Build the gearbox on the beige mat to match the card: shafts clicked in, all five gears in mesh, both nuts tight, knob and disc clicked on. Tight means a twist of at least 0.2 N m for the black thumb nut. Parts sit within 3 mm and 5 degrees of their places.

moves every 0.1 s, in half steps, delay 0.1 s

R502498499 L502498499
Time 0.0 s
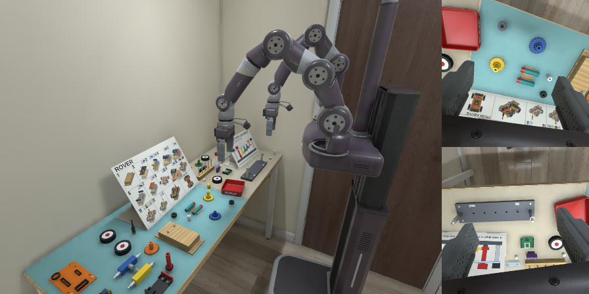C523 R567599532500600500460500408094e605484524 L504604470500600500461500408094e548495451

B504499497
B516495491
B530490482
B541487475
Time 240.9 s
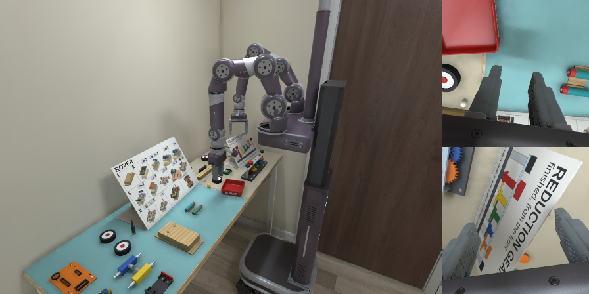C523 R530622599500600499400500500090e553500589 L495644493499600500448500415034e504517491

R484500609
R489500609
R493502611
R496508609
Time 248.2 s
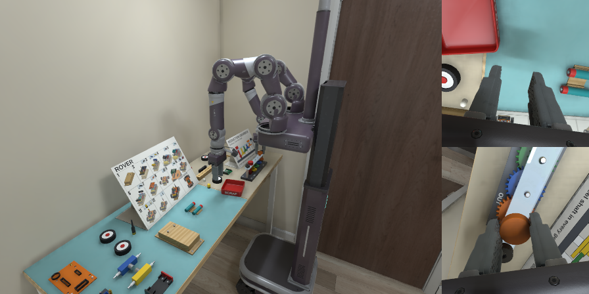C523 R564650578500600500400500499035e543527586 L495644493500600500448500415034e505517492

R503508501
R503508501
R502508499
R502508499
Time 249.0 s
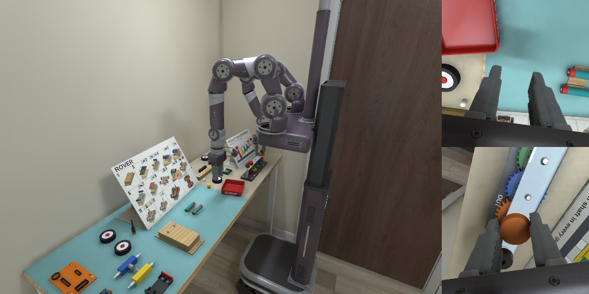C523 R564653578500600500400500499035e542530586 L495644493500600500448500415034e505517492

hold
R502500499
hold
hold
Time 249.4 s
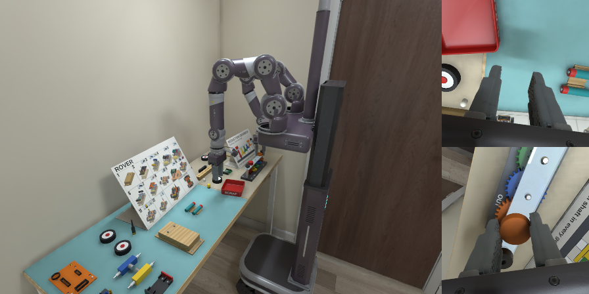C523 R564653578500600500400500499035e542530586 L495644493500600500448500415034e505517492

R502500499500500500514
R503500501500500500508
R503498501
hold
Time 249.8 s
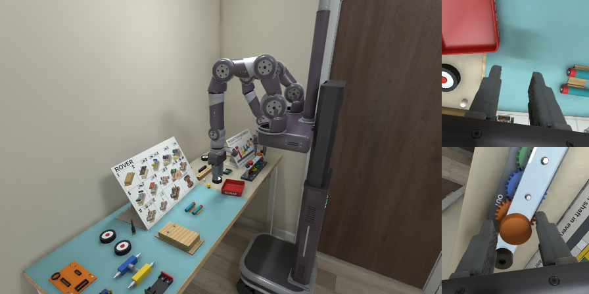C523 R564653578500600500400500499043e542530586 L495644493500600500448500415034e505517492

hold
R502486499
R502464499
R501452502
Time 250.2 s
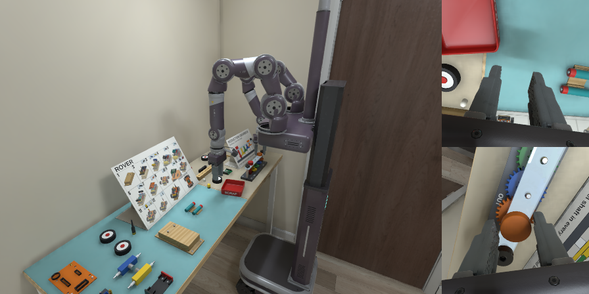C523 R564650578500600500400500499043e542529586 L495644493500600500448500415034e505517492

R500454507
R493454522
R485448539500498500517
R481444551
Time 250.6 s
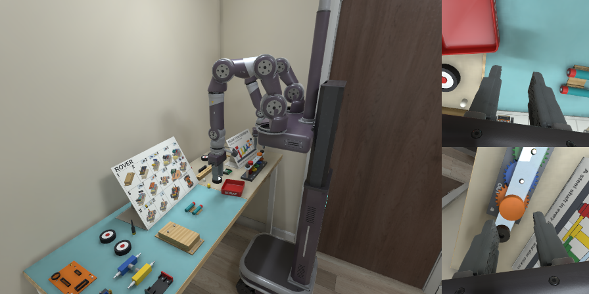C523 R563640581500600500400500499048e547517587 L495644493500600500448500415034e505517492

R481442554
R482448548
R487460535
R493476522
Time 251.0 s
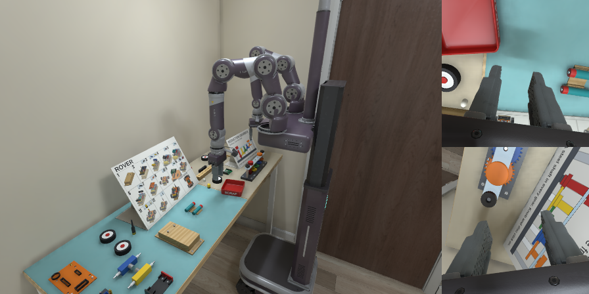C523 R558628592499600500400499498060e558503592 L495644493500600500448500415034e504517492

R497490509
hold
hold
hold
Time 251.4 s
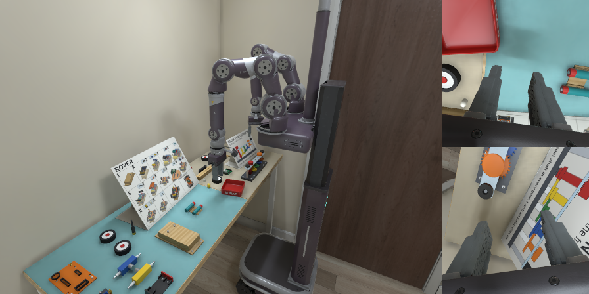C523 R557626593500600500400500498060e560500592 L495644493500600500448500415034e505517492

hold
hold
R503500498
hold
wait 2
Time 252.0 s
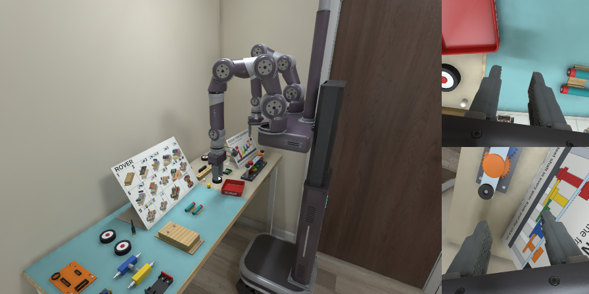C523 R558627593500600500400500498060e560500592 L495644493500600500448500415034e505517492

hold
hold
hold
hold
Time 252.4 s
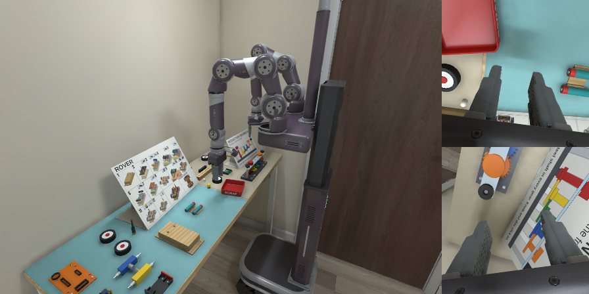C523 R558627593500600500400500498060e560500592 L495644493500600500448500415034e505517492

hold
hold
hold
hold
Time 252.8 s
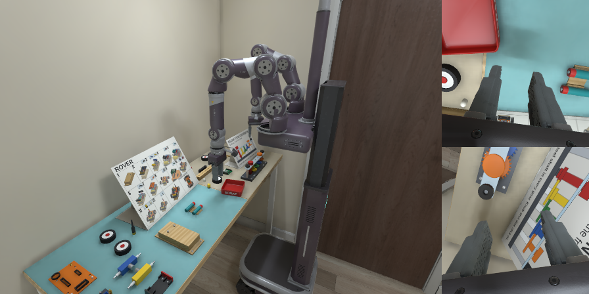C523 R558627593500600500400500498060e560500592 L495644493500600500448500415034e505517492

done
